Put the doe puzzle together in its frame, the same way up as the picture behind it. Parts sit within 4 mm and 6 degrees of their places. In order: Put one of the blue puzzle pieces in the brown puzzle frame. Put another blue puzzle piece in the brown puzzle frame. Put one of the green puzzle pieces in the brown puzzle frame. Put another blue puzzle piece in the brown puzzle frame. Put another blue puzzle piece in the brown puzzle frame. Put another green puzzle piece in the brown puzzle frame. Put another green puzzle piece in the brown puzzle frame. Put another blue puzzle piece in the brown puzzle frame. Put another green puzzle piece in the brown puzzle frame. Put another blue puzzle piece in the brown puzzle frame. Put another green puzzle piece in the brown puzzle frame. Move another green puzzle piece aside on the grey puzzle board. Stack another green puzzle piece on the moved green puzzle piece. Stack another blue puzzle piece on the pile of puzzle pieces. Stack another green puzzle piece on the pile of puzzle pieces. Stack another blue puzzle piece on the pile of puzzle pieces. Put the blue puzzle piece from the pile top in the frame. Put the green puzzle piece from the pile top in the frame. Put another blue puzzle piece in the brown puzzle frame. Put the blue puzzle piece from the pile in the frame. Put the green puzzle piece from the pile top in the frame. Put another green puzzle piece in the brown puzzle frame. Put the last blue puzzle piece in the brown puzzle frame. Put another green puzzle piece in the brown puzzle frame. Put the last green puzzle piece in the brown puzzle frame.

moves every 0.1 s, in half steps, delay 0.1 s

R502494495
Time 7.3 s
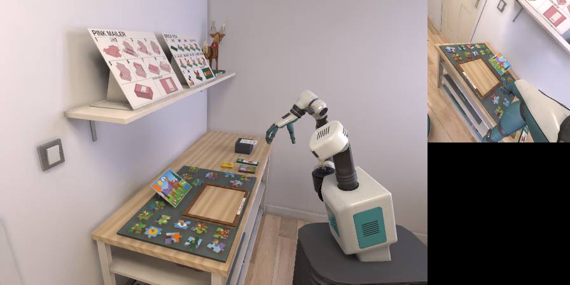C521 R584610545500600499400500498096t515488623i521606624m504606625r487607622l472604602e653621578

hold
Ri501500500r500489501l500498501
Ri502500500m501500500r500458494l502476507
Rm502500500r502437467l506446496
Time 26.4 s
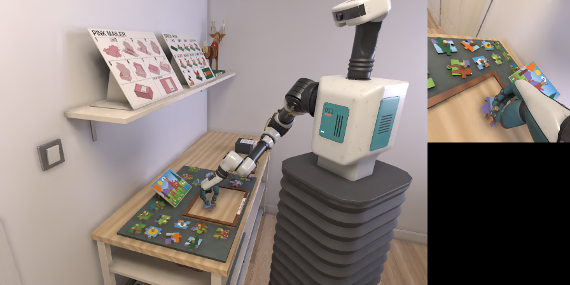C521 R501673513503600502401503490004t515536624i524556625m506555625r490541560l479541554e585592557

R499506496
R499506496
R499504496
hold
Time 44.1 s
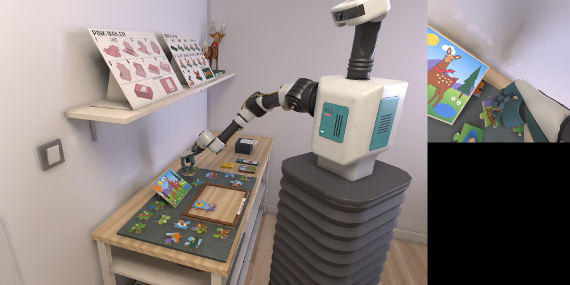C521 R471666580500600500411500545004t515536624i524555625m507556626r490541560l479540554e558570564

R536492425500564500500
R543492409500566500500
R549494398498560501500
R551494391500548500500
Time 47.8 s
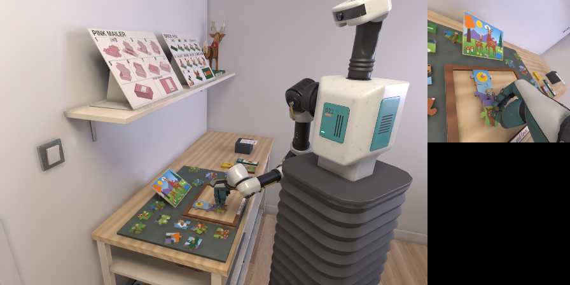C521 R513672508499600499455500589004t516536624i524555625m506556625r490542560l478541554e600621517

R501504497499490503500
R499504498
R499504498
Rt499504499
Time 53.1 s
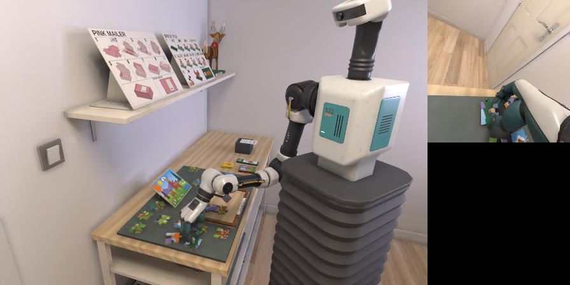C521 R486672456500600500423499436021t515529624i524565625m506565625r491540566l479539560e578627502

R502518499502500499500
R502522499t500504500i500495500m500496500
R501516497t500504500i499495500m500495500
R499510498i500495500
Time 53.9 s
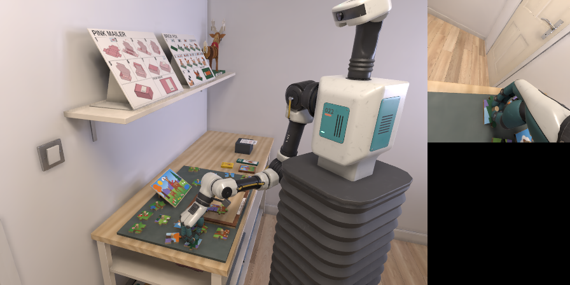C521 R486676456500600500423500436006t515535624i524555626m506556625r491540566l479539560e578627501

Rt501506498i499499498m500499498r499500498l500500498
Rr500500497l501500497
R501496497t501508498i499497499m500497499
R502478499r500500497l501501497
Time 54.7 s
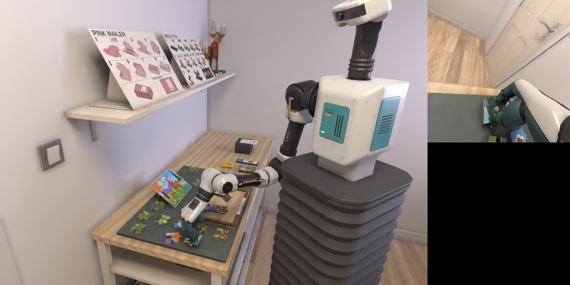C521 R487671458500600500425500434004t515536624i524554626m506555625r490540560l479540555e577626505

R512476549499426498500
R512490549499416498500
R511492547499416498500
R510492543500424500500
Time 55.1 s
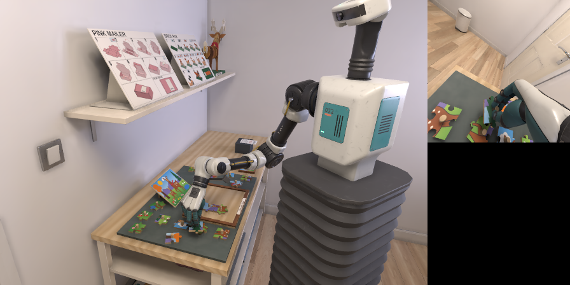C521 R488665466500600500456500410004t515536624i524554626m506555625r490541559l479541554e566617527

R510492537500436500500
R507496531499460498500
R505496526499480498500
R504498516
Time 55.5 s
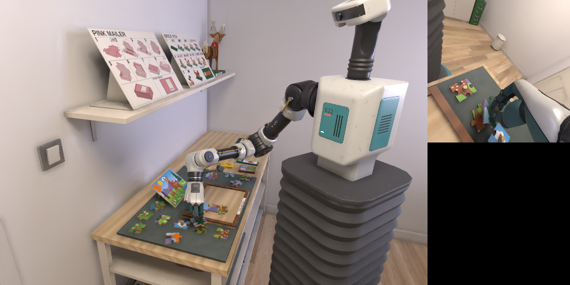C521 R490664475500600500505500400004t515536624i524554626m506555625r490541559l479541554e557609534

R502498506500498500500
hold
R501496497
hold
B498499500
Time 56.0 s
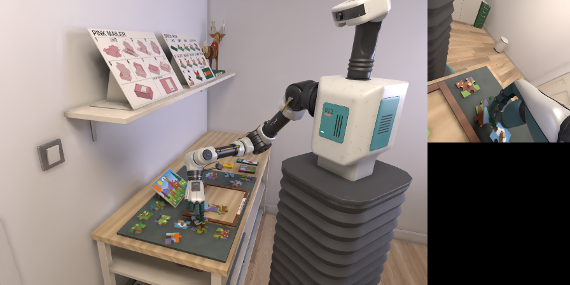C521 R491664477500600500508500400004t515536624i524554626m506555625r490541559l479541554e556607536

B495496500
B491492500
B486487500
B481483500
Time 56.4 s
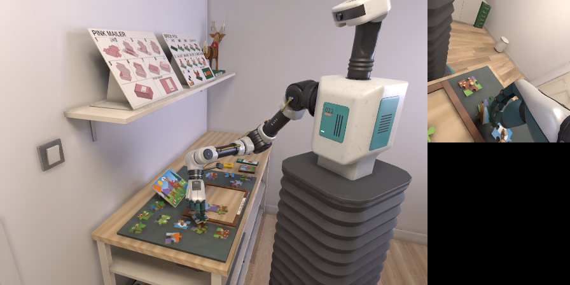C521 R492664480500600500508500400004t515536624i524554626m506555625r490541559l479541554e557607539

B476479500
B473476500
B470473500
B468471500
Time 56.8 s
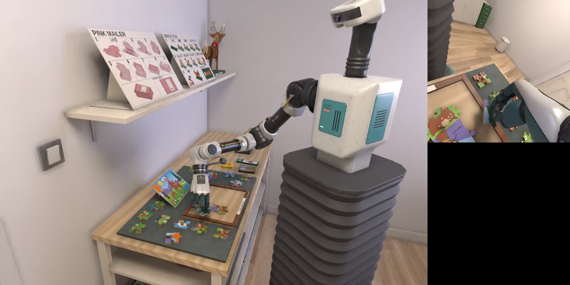C521 R496664494500600500508500400004t515536624i524554626m506555625r490541559l479541554e561607551

B467470500
B467469500
B467469500
B467470500
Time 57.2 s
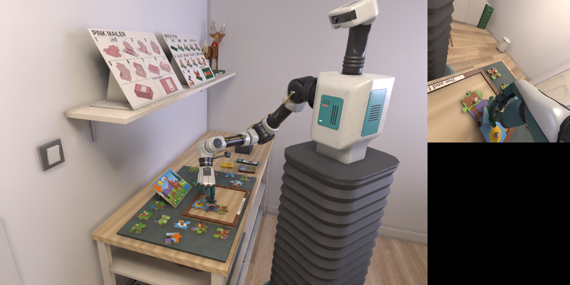C521 R502664511500600500508500400004t515536624i524554626m506555625r490541559l479541554e567607568

B468472500
B471474500
B474477500
B478480500
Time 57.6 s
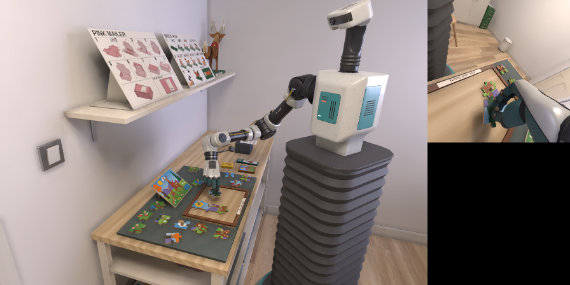C521 R508664528500600500508500400004t515536624i524554626m506555625r490541559l479541554e573607585

B483484500
B487488501
B492493501
hold
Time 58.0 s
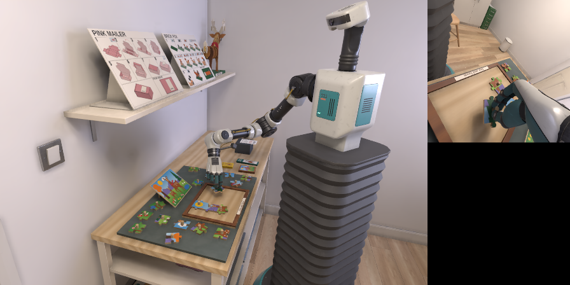C521 R510664536500600500508500400004t515536624i524554626m506555625r490541559l479541554e576607594

hold
hold
hold
hold
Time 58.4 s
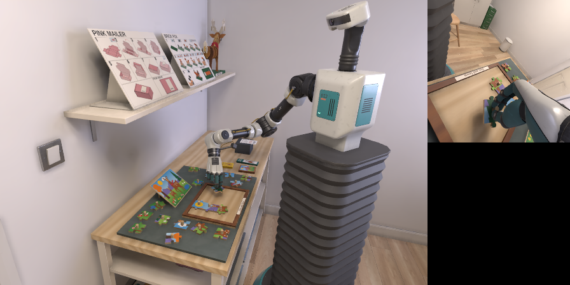C521 R510664536500600500508500400004t515536624i524554626m506555625r490541559l479541554e576607595

hold
hold
hold
hold
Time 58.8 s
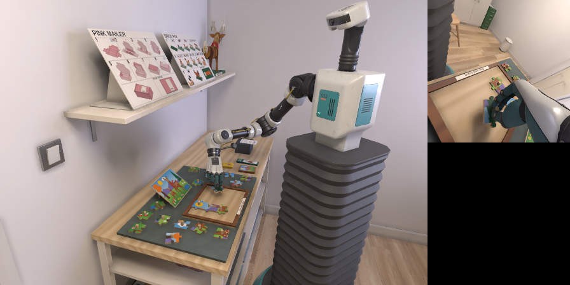C521 R510664537500600500508500400004t515536624i524554626m506555625r490541559l479541554e576607596

R504498511500488500500
R509500529500472500500
R510502543500446500500
R511504547500426500500
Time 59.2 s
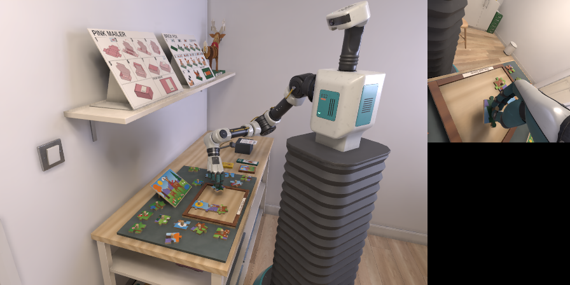C521 R511664539500600500516500401004t515536624i524554626m506555625r490541559l479541554e575605597

R511508547500422500500
R512514544501432497500
R509524531501460497500
R506532517502482499500
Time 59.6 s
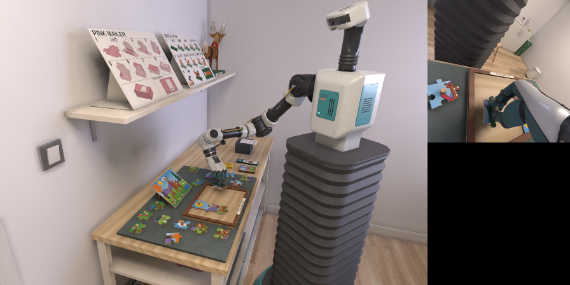C521 R513667549500600500560500420004t515536624i524554626m506555625r490541559l479541554e569606592

R504526505
R503514501
hold
hold
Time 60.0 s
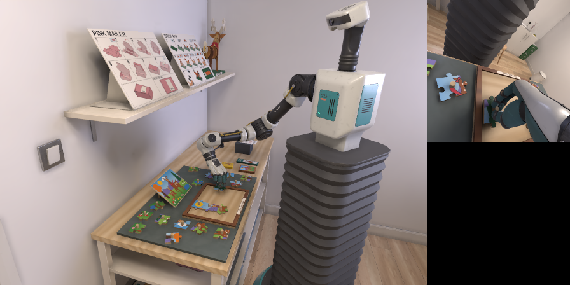C521 R514672551500600500566500425004t515536624i524554626m506555625r490541559l479541554e569609588

hold
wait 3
R502498499501496502500
hold
R502500499
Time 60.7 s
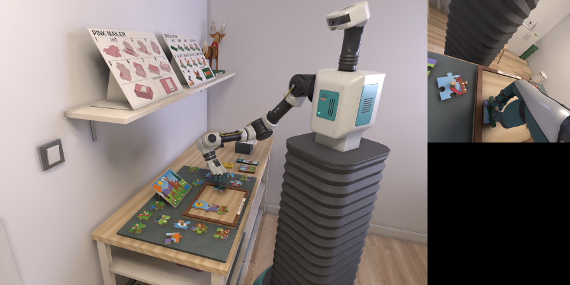C521 R514672551499600500567501426004t515536624i524554626m506555625r490541559l479541554e569609588

R501502497
R501504497
R501504497
R502504499
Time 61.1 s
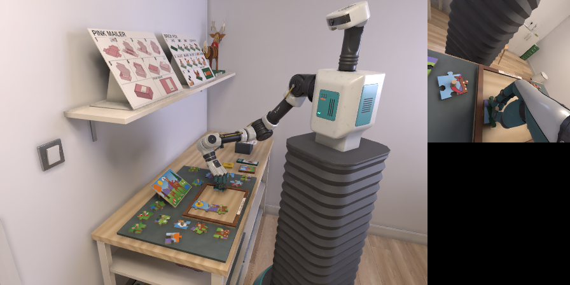C521 R514673551499600500567501426004t515536624i524554626m506555625r490541559l479541554e569609587

R501504497
R501504497
hold
hold
